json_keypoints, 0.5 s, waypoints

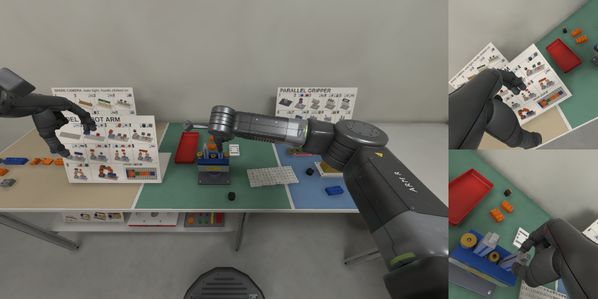R 528 16 1027, 0 -2 -100, 100 -3 0, 6, tips 17 31 124, 17 60 125, 7 45 63, -10 43 56, -22 42 51. L 366 360 1215, 0 0 -100, -100 0 0, 76, tips 15 -1 124, 24 -92 125, 6 -92 125, -10 -40 66, -22 -39 59. Base. Head 0 45. Camera 74 3 1470, 71 0 -71, 0 -100 0
{"right": {"points": [527.5, 18.7, 1146.8, 514.9, 16.8, 1026.8, 540.7, 16.0, 1026.9], "thumb": [16.7, 31.4, 124.2], "index": [17.0, 59.8, 125.4], "middle": [6.8, 44.8, 62.9], "ring": [-10.0, 42.6, 56.0], "little": [-21.9, 42.0, 51.1]}, "left": {"points": [366.6, 360.2, 1334.6, 318.1, 360.0, 1214.7, 414.3, 359.7, 1214.5], "thumb": [15.1, -1.2, 124.4], "index": [23.9, -92.2, 124.9], "middle": [6.5, -92.4, 125.5], "ring": [-10.1, -40.2, 66.1], "little": [-21.7, -39.2, 59.2]}, "base": [0.0, 0.0, 0.000], "head": [0.001, 0.784]}

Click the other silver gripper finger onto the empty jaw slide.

{"right": {"points": [527.5, 18.7, 1144.8, 513.3, 16.8, 1024.8, 542.3, 16.0, 1024.9], "thumb": [17.2, 28.8, 124.6], "index": [16.7, 62.6, 125.5], "middle": [6.8, 44.8, 62.8], "ring": [-10.1, 42.8, 55.6], "little": [-21.5, 42.0, 51.3]}, "left": {"points": [365.7, 359.8, 1335.1, 317.4, 359.9, 1215.2, 413.7, 359.6, 1215.0], "thumb": [15.2, -0.3, 124.4], "index": [23.9, -92.8, 125.4], "middle": [6.4, -92.3, 125.5], "ring": [-10.2, -40.3, 65.3], "little": [-21.4, -39.2, 59.2]}, "base": [-0.1, 0.1, 0.000], "head": [0.000, 0.784]}
